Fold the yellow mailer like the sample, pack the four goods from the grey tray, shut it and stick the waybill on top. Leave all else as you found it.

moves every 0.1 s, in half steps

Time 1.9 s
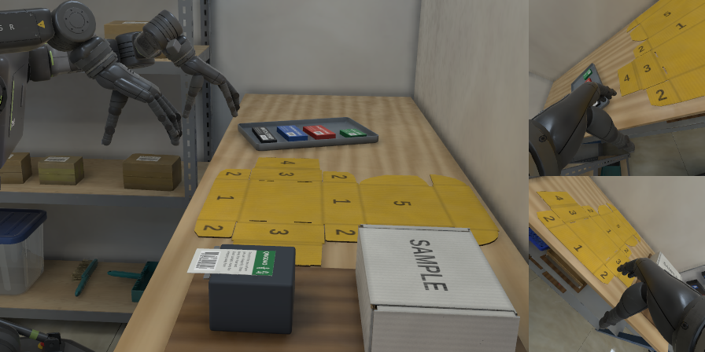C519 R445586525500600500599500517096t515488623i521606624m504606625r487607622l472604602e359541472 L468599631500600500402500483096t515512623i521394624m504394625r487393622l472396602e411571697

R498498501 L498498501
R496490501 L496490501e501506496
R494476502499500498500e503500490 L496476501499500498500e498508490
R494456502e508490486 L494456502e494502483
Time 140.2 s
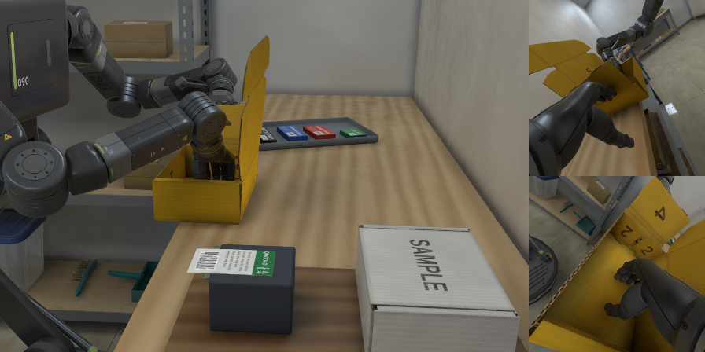C519 R471626558501600500510500599054t515514624i521582625m504584625r487586621l473588609e410594491 L471614624503588453494547588091t517503625i521396625m504398625r487394622l472397603e403603696

Lt501486502l501502501
Lt502486501i500501500m499499499r500501500
Lt502485501i500499500r500502500l500502501
Lt502486500i500497499m499498499l500502501
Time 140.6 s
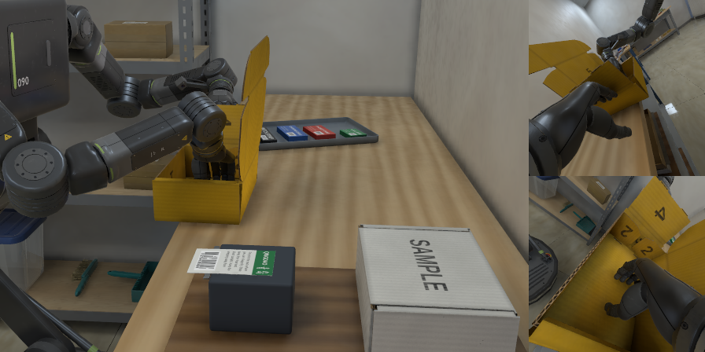C519 R471626558501600500510500599054t515514624i521582625m504584625r487586621l473588609e410594491 L471614624503588453494547588072t519486627i521400626m504398625r487396622l472399604e403603696

Lt501487499i500497499m500498500
Lt501492499i500497499l501502501
Lt500495499m501500501l501502501
Lt501496499m502501501
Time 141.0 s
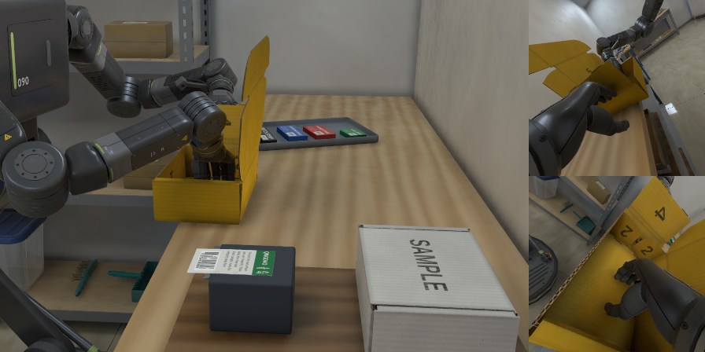C519 R471626558501600500510500599054t515514624i521582625m504584625r487586621l473588609e410594491 L471614624503588453494547588061t520473626i521397625m504397625r487397622l473402605e403603696

Lm502502501
L503498497498500501500t501496500
L514492491485504499500t500497499m500501500l500499500
L527482481466510500500m499499499
L539476473453514500500i500498499m498498499l499499499
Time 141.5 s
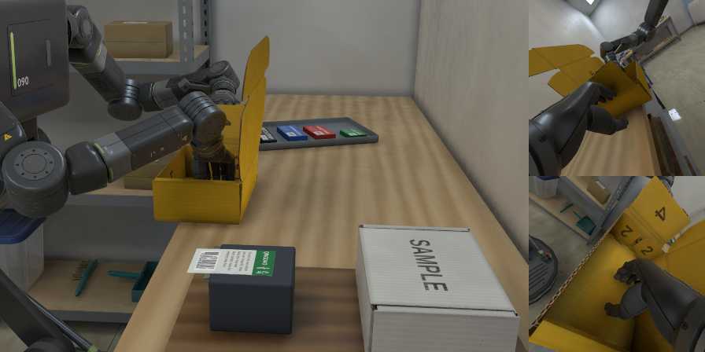C519 R471626558501600500511500599054t515514624i521582625m504584625r487586621l473588609e410594491 L473612623502583445497555583055t521469625i521398625m505399626r487397622l473401605e405605693

L541476468449516500500t500498499l499497499
L531480457453514500500t501497499
L516486445462512501500i501497499l500498499
L503494437479508501500t500498499i501497499m501500500l500497499
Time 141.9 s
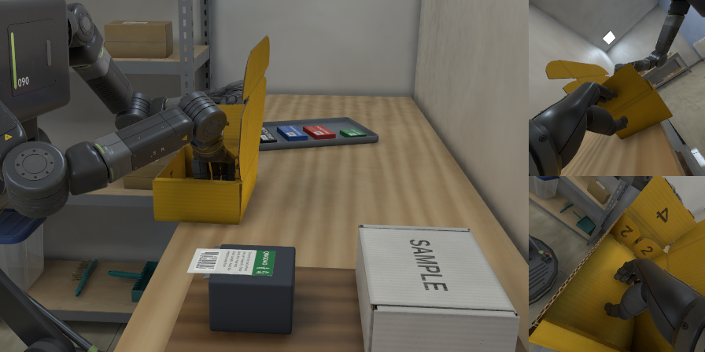C519 R471626558501600500510500599054t515514624i521582625m504584625r487586621l473588609e410594491 L478608615495563422503578563052t521466624i521400626m503397625r487397622l472400605e412612680

L498500437
L497506439506502500500t500499500i500497499
L496510442518500498500
L495514453537500497500m500499501l500501501
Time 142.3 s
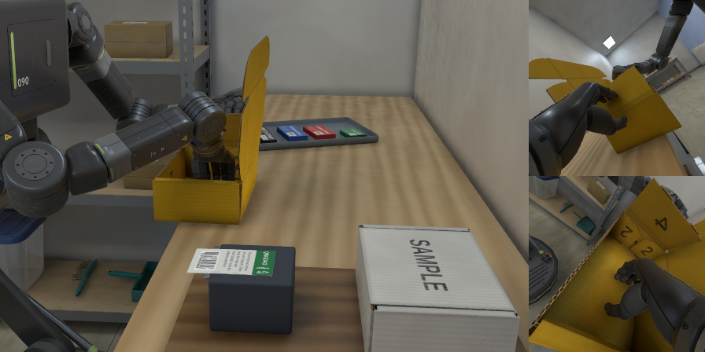C519 R471626558501600500510500599054t515514624i521582625m504584625r487586621l473588609e410594491 L478608604494563423505577563050t521465624i521400626m505399625r487397622l472398604e414614675

L497516463554500495500m499499501
L499518473566500495500i499497499l500501500
L500520477570500494500m498499500l500499499
L501518480568498488500m499500500
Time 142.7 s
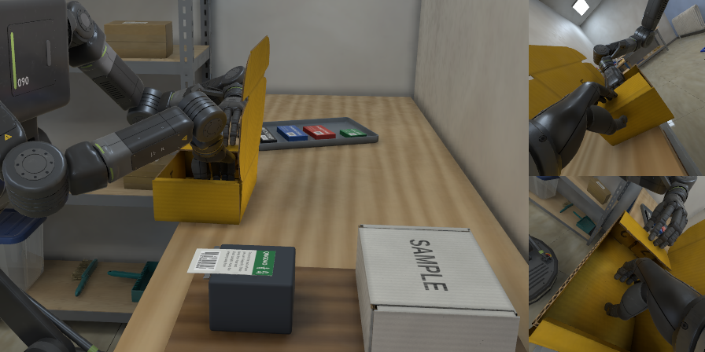C519 R471626558501600500510500599054t515514624i521582625m504584625r487586621l473588609e410594491 L477613600496588452507548587051t521465624i521399626m504397626r487397622l473402605e422607680

L502516482565498478500i500497499m500500499l499498499
L503516484560498467500m501500499
L503514486554498461500i501497499
L503510490538500469500i502497499m502500500
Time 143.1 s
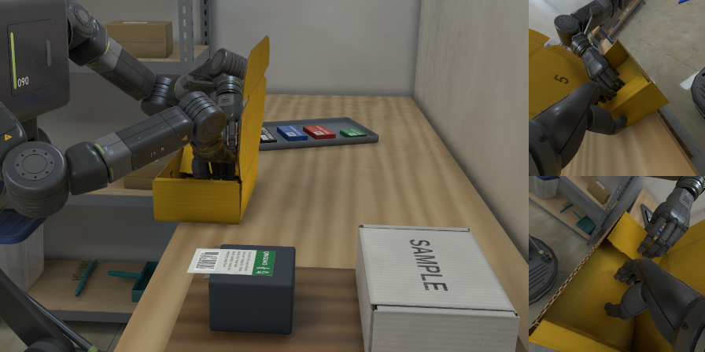C519 R471626558501600500510500599054t515515624i521582625m504585625r487586621l473588609e410594491 L478616598513599490511509599053t521465624i521397625m504397625r487397622l473402606e432600680

L502506495519500482500i502497499m501501500
Li502497499
Li501497499m499500501
Li500497499m498500501l500497499
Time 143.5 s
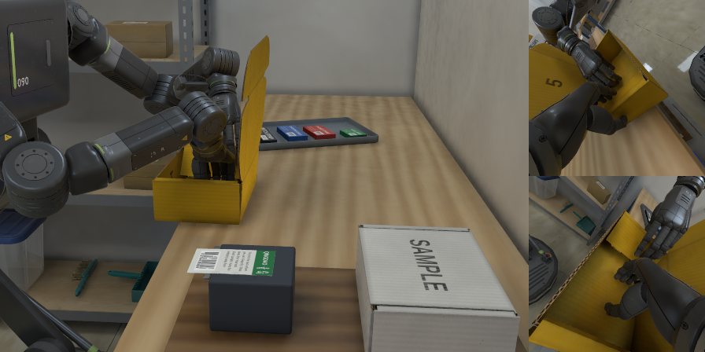C519 R471626558501600500510500599054t515515624i521582625m504585625r487586621l473588609e410594491 L478616598521598498511500599054t521465624i522394624m505397625r487397622l472402605e433599679

Li500497499m499507501r500506501l499506503
Li500506502r499507501l498506503
Li501507502r497507501
L502500499i502507502r497507501l499506502
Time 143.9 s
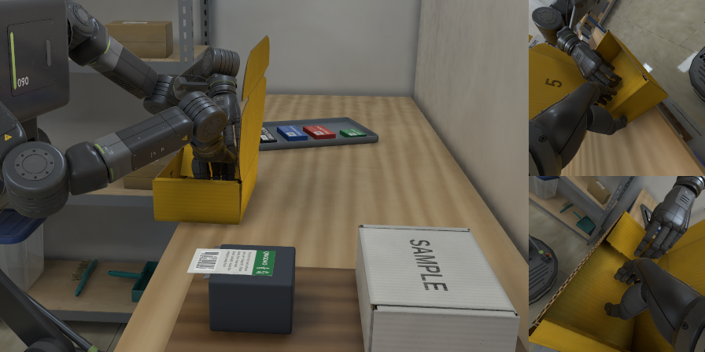C519 R471626558501600500511500599054t515515624i521582625m504585625r487586621l473588609e410594491 L478617598521598497511500599052t521465624i523395625m504399625r486404623l471407608e433599679

Li503507502r498507501l499506502
Lt498501500i503507502r499507500l499506502
Lt497503500i502507502r500507500l499506502
Lt498502500i501507502m499503500r500507500l499506502
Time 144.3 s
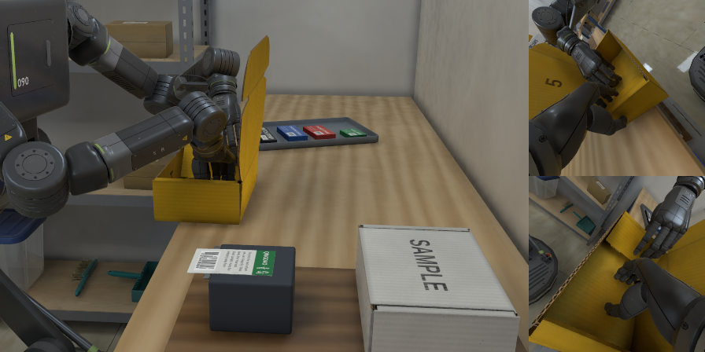C519 R471626558501600500510500599054t515515624i521582625m504585625r487586621l473588609e410594491 L478617598521598498511500599050t520466624i525400626m504403626r484411623l469414610e433599679

Lt501499499m499503500r501507500l499506501
Lt502498500r501507500l499504501
Lm500502500l499504501
Lr501504500l499505501
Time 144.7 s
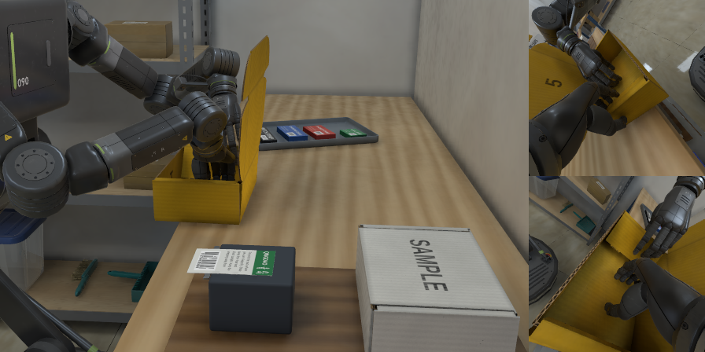C519 R471626558501600500510500599054t515515624i521582625m504585625r487586621l473588609e410594491 L478617598521598498511500599046t520466624i526402627m503406626r484414623l468420612e433599679

Ll499501500
Lt495505500i496497499m501501499r503498498l501494499
L501504502493500511500t494501500i495495498m501505499l505491497
L501510504485500523500i496496499m501505500l505494497
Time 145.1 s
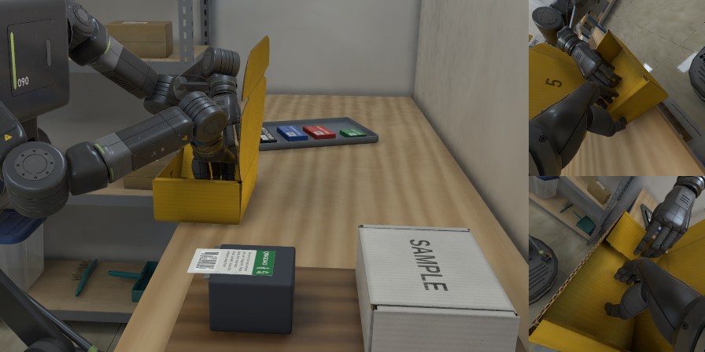C519 R471626558501600500510500599054t515515624i521582625m504585625r487586621l473588609e410594491 L478617598519598497511501599050t517468624i523400626m503406625r487412622l469417611e433599679

L501514502487500522500t498500500m501500500l504498498
L500516500496502512500l501502499
L499516496504502505500t500500501l500505500
L501516496507500502500i500499499l500505500
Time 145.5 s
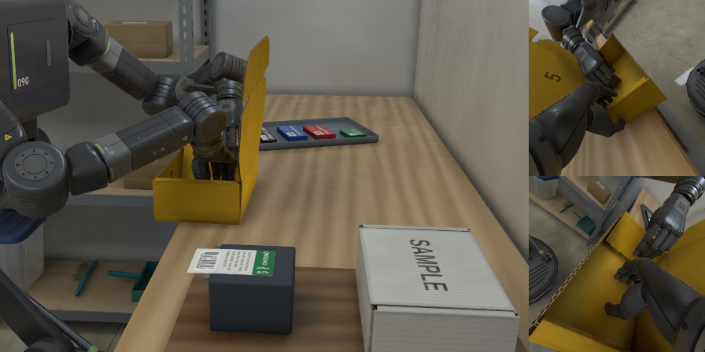C519 R471626558501600500510500599054t515515624i521582625m504585625r487586621l473588609e410594491 L478619598510599491511508599051t515468624i521398625m504406625r487411621l472418609e432600679

L501512497l500505500
L501508497t500497499l501500500
Lt500496499l500499500
L502504499
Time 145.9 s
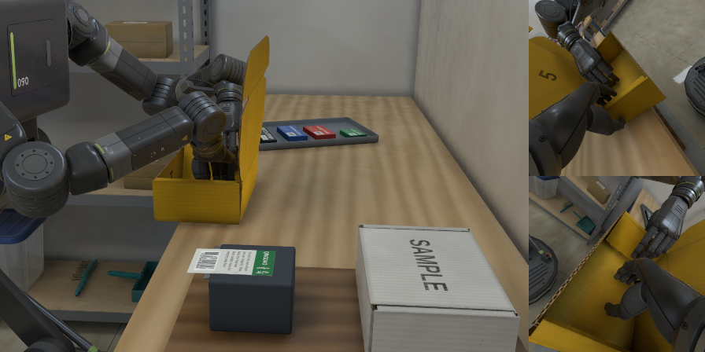C519 R471626558501600500510500599054t515515624i521582625m504585625r487586621l473588609e410594491 L478621598510599493511506599049t515466624i521397624m504406625r487411621l473419609e432600679

L501502497t501495498i500507502m500503500r500497500l500488499
L501500497
L501498497r500499500
L501496496t501495498i500503500
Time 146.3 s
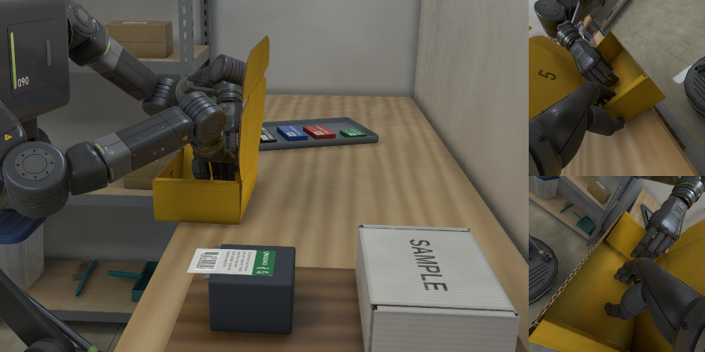C519 R471626558501600500510500599054t515515624i521582625m504585625r487586621l473588609e410594491 L478621598510599494511505599045t515465624i521403626m504407625r487409621l473408608e432600679

L501494496t501494498i500502500
Lt501492497i500503500m500503500
L501492497t501491497m500504500
Lt501490497
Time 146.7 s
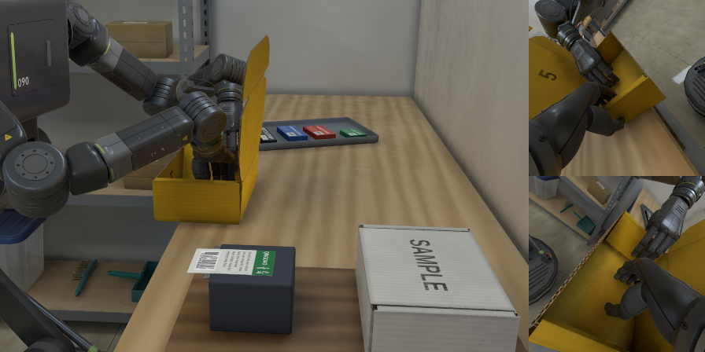C519 R471626558501600500510500599054t515514624i521582625m504584625r487586621l473588609e410594491 L478620598509599494511505599044t515465623i521405626m504407625r487409621l473407608e433600678

L499492498t501489496i499503501
L499492496t501488496i499503501m500504500
Lt501488496i500504501
Lt501487495m500504500
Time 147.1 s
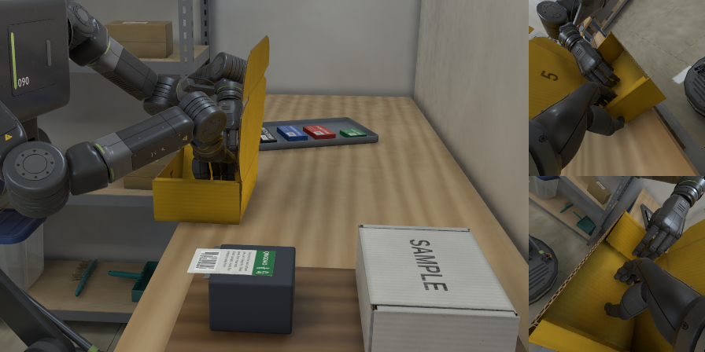C519 R471626558501600500510500599054t516514624i521582625m504584625r487586621l473588609e410594491 L478619598509599494511505599041t515463623i521406627m504408625r487409621l473407608e433600678

Lt501486495i500504501m500504500
Lt501485495i500505501
Lt501484494m500504500l500501500
Lt501484494m500504500
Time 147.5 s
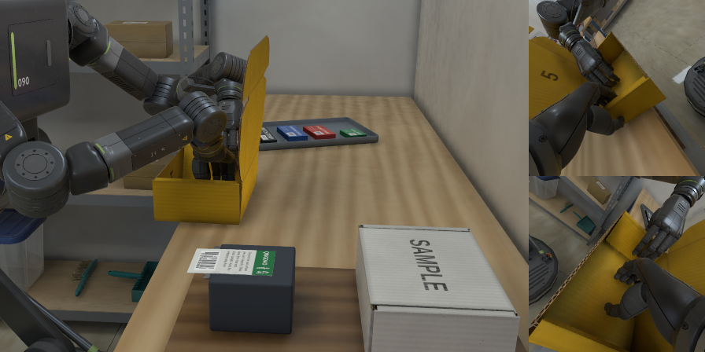C519 R471626558501600500510500599054t516514624i521582625m504584625r487586621l473588609e410594491 L478619598509599494511505599038t515463623i521408627m504410625r487409621l473408608e433600678

Lt501483493i500505500m500504500l499499500
Lt502482492i500505500
Lt502481492i500505500m500504500r500501501
Lt502480491i500505500m500504499r500503501l500501500
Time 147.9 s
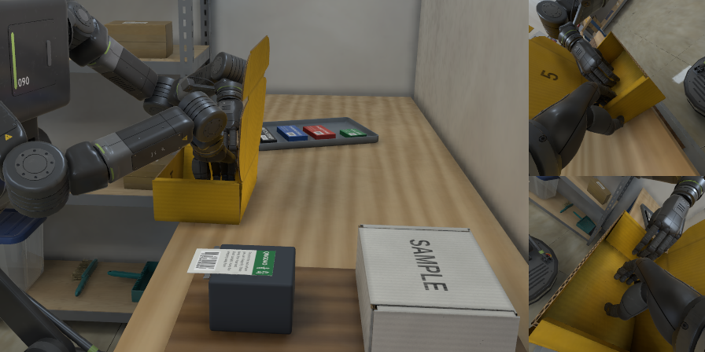C519 R471626558501600500510500599054t516514624i521582625m504584625r487586621l473588609e410594491 L478620598509599494511505599035t515462623i521410627m504411625r487409621l472407608e433600679

L500496494t502479491i500506500m500505499
Lt502479491i500506500m500505499r500504500
Lt502480491i500507500m500505500l500501501
Lt502480491i500508500m500506500r500503500
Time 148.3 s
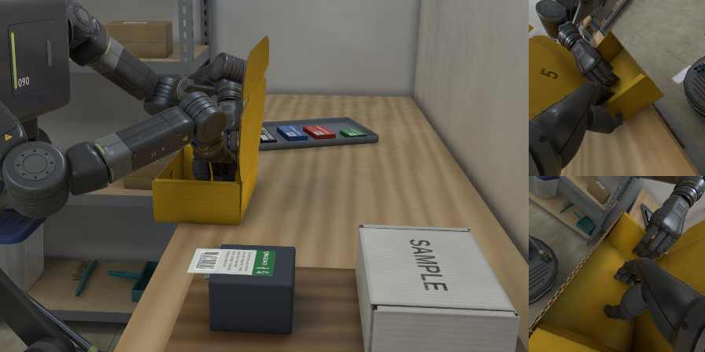C519 R471626558501600500511500599058t515510624i521582625m504584625r487586621l473588609e410594491 L478620598509599494511505599027t515456621i521413627m504414625r487413622l472408608e433600678

Lt502481491i500508500m500506500r500500499l500502501
Lt502480491i500509500m500507499l500504501
Lt502480490i500509499l500503501
L498492494r500502500
L499490492t502479489i500509499m500507498r500505500l500501500
L499488492t502478489i500509499m500508498
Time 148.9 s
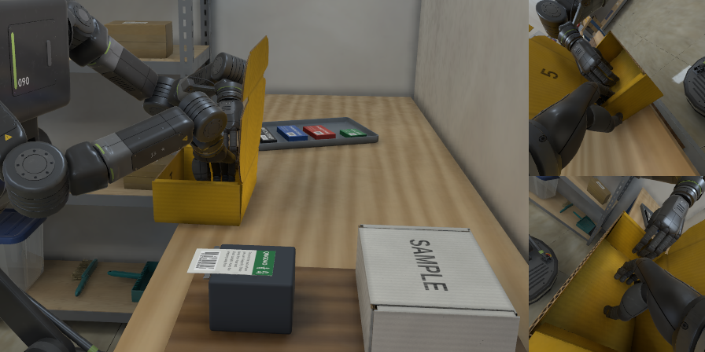C519 R471626558501600500510500599059t515509624i521582625m504584625r487586621l473588609e410594491 L478620598509599494511505599024t515455622i521416626m504416625r487416621l472412610e433600678

L499488492i499510499r500502500
L497488492t502477489r500499500l500501500
Lt503475488m500508499r500502500
Li500509499r500504500
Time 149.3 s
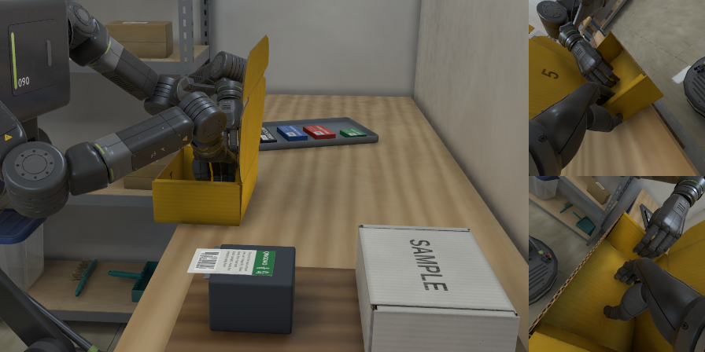C519 R471626558501600500510500599059t515509624i521582625m504584625r487586621l473588609e410594490 L478619598509599494511505599023t515456623i521417626m504418624r487417621l473414610e433600678

Lt503474487i500510499m500508499
Lt503473487r500504500
Li500510499m500508499r500504500
Lt503472486
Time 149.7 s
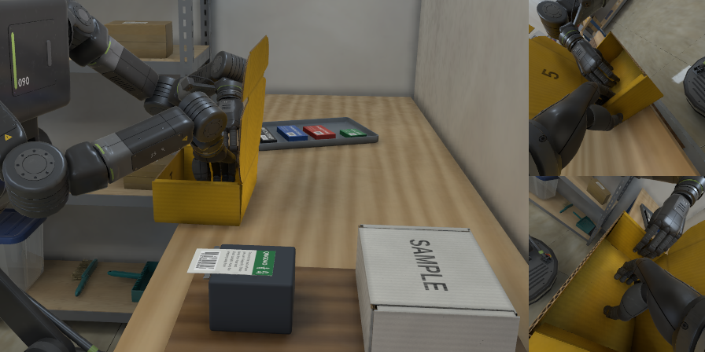C519 R471626558501600500511500599059t515509624i521582625m504584625r487586621l473588609e410594490 L478619598509599494511505599022t515456623i521419626m504419625r487420621l473414610e433600678

Lr500502500
Lr500501500
hold
hold
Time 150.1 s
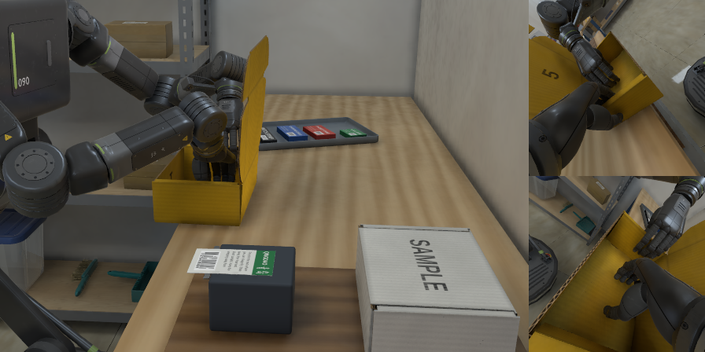C519 R471626558501600500511500599059t515509624i521582625m504584625r487586621l473588609e410594490 L478619598509599494511505599021t515455624i521419626m504419625r487420622l473414610e433600678

L499492492496500499500
L500492494489500500500m500508498
L500492494485500501500
L501492496485498501500
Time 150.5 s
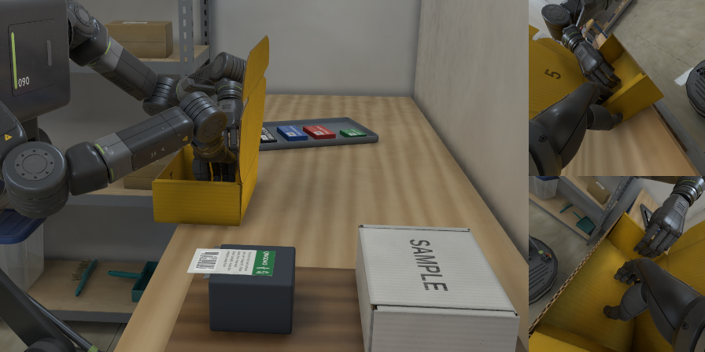C519 R471626558501600500511500599059t515509624i521582625m504584625r487586621l473588609e410594490 L478619598509599490510509599019t515455623i521420626m504420625r487420622l473414610e432600679

L500492494485500501500r500502500
L498492494485500501500t503470486i500510498m501509498r500504499
L498492494485500501500t503471487r500505499
L498492494487500500500t503471487m500509498
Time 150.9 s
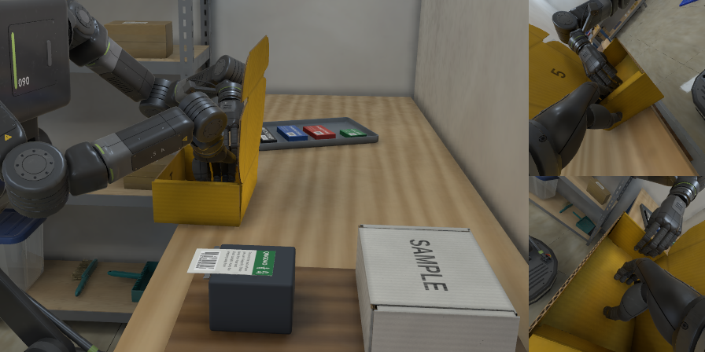C519 R471626558501600500511500599060t515507624i521580625m504584624r487586621l473588609e410594490 L478619598508598483510516598012t514452623i521424625m504423624r487422621l473414610e429601680

Lt503471486i500507499m500508498r500504500
L499492492494500500500i500508499m500509498r500504500l500501500
L498492490t504472486
Ll500502500
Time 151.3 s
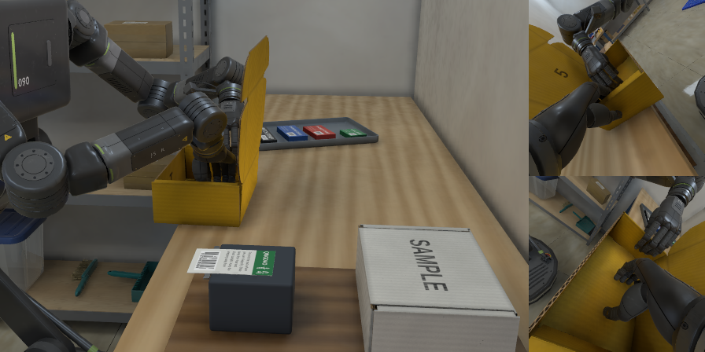C519 R471626558501600500511500599060t515507624i521580625m504584624r487586621l473588609e410594490 L478619598508598480510520598008t514451624i521428625m504427624r487425621l473414609e428602681

Lt504471485r501503500
Lt504470484
Lr500504500l500501500
L498492490499500498500t502480491i500503499m500504499r500502500
L500494487504502499500t501495499i500501500m500501500r500501500l500499500
L499494485510502498500t500501500i500499500m500499500r500499500l500499500
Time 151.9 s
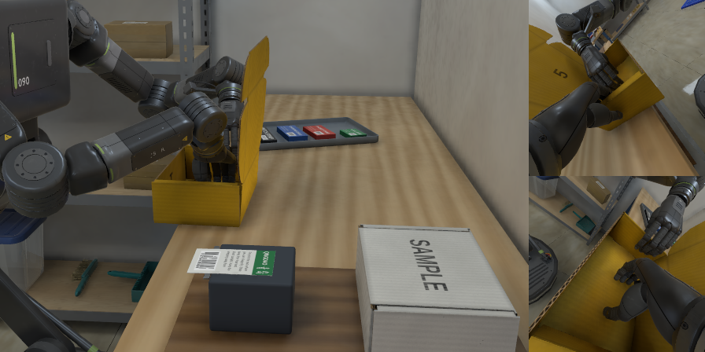C519 R471626558501600500511500599060t515507624i521580625m504584624r487586621l473588609e410594490 L478619598508598481510518598011t515454625i521428625m504427624r488426622l473415609e429602680

L500498483513502500500t500499500i500499500m500499500l500501500
L498502484514500491500i500499500m500499500r500500499l500503500
L502504487507496472500i500502500m500502500r500502500l500504500
L501506491502496452500t499491498i500504500m500503500r500504500l500504500
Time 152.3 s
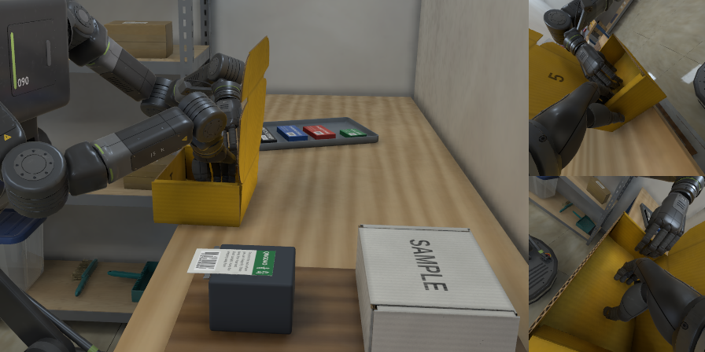C519 R471626558501600500511500599060t515507624i521580625m504584625r487586621l473588609e410594490 L479619596519598488511510599016t516460626i521428625m504428624r488426621l473419609e431601679

L504508492498496443500t499489497i500505500m500505500r500504500l500504500
L505508492499496439500t498487496i500504500m500505500r500504500l500504500
L507508489497494439500t497486496i500504500m500505500r500504500l500504500
L507510489498496443500t497485495i500504500m500504500r500505500l500504500
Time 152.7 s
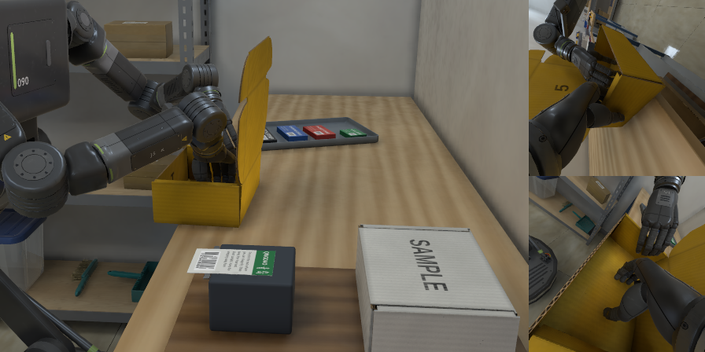C519 R471626558501600500511500599063t514505624i520582625m504584625r487586621l473588609e410594490 L481620596554584489511506599010t515458626i521433625m504432625r488431622l473424609e422603685

L505514492498498458500t497484495i500504500l500504500
L504520492499500475500t498483494m500504499r500505499l500504500
L504524494t498482493i500503499m500504498r500505499l500505500e475516496
L504528494t500481493i500503499m500505499r500506499l500505500
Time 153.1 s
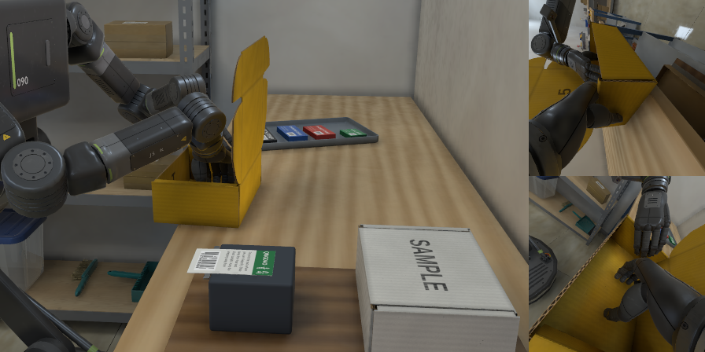C519 R471626558501600500511500599064t513505624i520584625m504584625r487586621l473588609e410594491 L481621595566574489511505599008t511458625i521435625m504434624r487432622l473429609e415606686

Rt502504500 L504530494t502479492i500503499r501506499l500505500
L504534494t503478492i500503500m500505499
Lt504476491l500504500
Lt506475491i499503499r501506498
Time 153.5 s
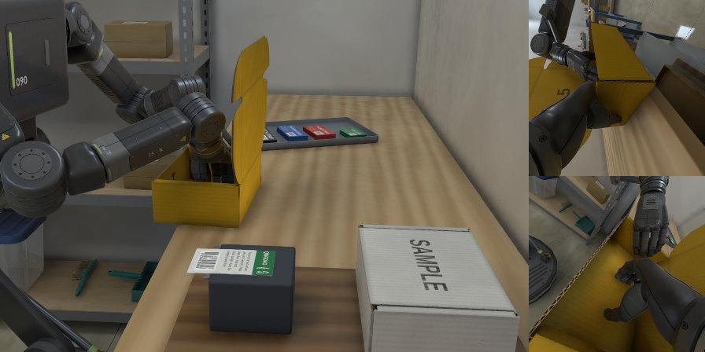C519 R471626558502600500511499599064t513505624i520584625m504584625r487586621l473588609e410594491 L481622595566574488511506599008t509458625i521436625m504435625r487433622l472431610e414607686

Lt507473490l501504499
Lt508472490m501505498l501504499
Lt509471489r500506498l501505499
Lt510469488
Lt511468487
Lt512467487i501503500r501507498l502505499
R497512497m500501501 L507526495i501504500m500506498r501508498l502506499
R502484489499504503500t502503501i501502501m500502501r500501500l500501500 L512512493501506502500t512468487i501502500m500504498r501506498l502505499
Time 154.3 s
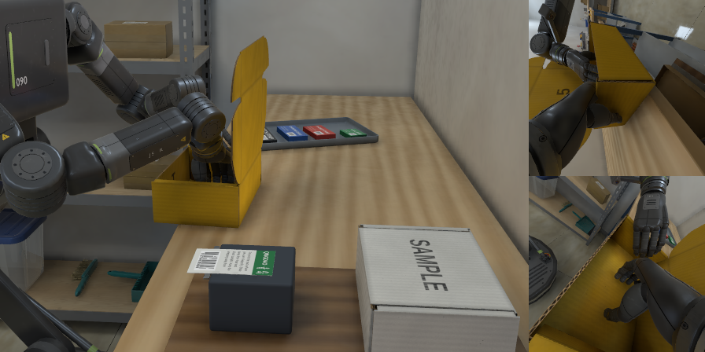C519 R471626558501600500511500599064t513505624i520584625m504584625r487586621l473588609e410594491 L481622595566574489511505599007t510458625i522437625m505435624r487433622l473432609e414607686

R505448479499510503500t502500501i501504501m500504501r500503500l500502500 L518500491501510502500t512468487i500502499
R503406473501514502500t501497500i500504500m500504500r500504500l500503499e510458469 L518498491500508500500t512469487m500504498
R493382469501516502500i500503500m500503500
R475374462500518500500m500502500 L499502498t509473488l500501500
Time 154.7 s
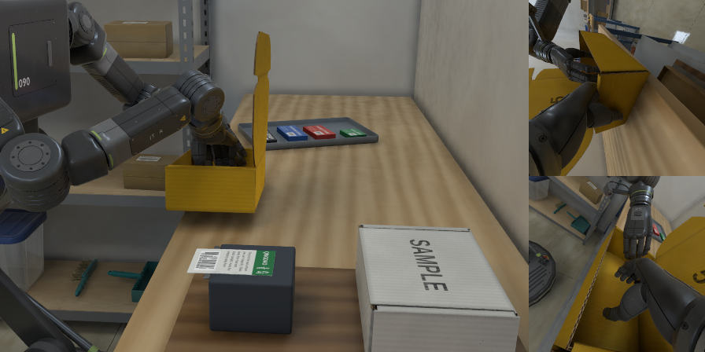C519 R472613553500600500518500598069t515505624i521589625m504589625r487590621l473589609e411588486 L484621594565575486516505599007t515454625i522431626m505432625r488434621l474436608e418605686

R464380449502522499500 L499502503i499509497
R453402424506530498500 L510502516500498500500t508474488i499511497m500507497l499499501
R448426398509538495500 L522502530500494500500t507475489i498512497m500508497l499498501
R442446383511542494500 L530502540500492500500i498513497r500504499l499497500
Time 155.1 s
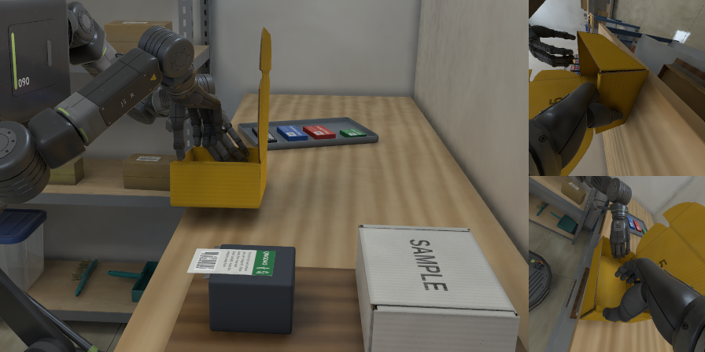C519 R464593540502600503536497593070t515505624i521589626m504590625r487590621l473588609e403582473 L486621596565575487514505599007t515453625i522430625m505432624r488435621l473434609e418604687

R443454378511544494500 L530502542500492500500i499514496l500499500
R442458376511544496500 L531502544500492500500i499516496m500509497l500501500
R442458376511544494500 L531502544t506476489r500502499l500503500
R440460377511544494500 L531502544499494498500i499517495l500503500
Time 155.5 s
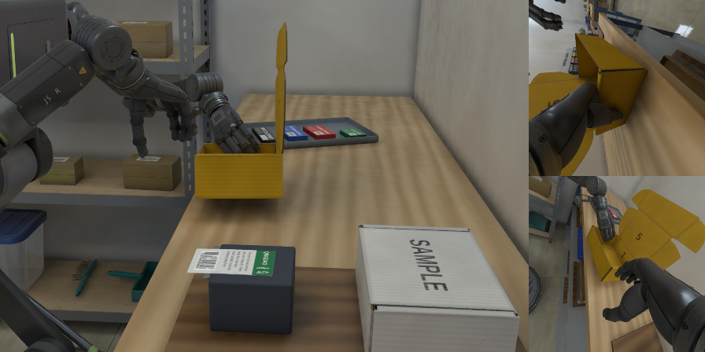C519 R454585517508599509561488578070t515504624i521589626m504590625r487590621l473588609e380579458 L491621604566575489510506599007t515454625i521430625m504433624r488436621l473435609e417600691

R446462388511542494500 L530502540502494499500t505476489i499518495m500509497r500501500
R465474428 L519502527500494500500i500519495
R486488469502512499500 Li500519494m500509497
L503502503i499519494r499500500
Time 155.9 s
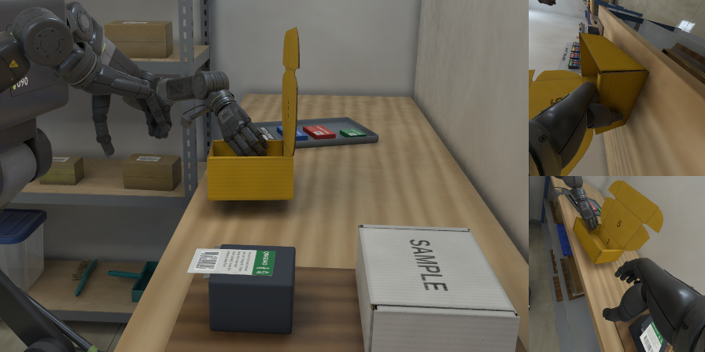C519 R446579502514598512574482565070t515504624i521589626m504590625r487590621l473588609e362572451 L495621609566575492506505600007t514455625i522432625m504434624r488435621l473436609e417598694

Lt506474489i498519494m500509497r500501500
Lt506473488i499520493r500500499
Ll500501500
Li499520493m500509497r501500500
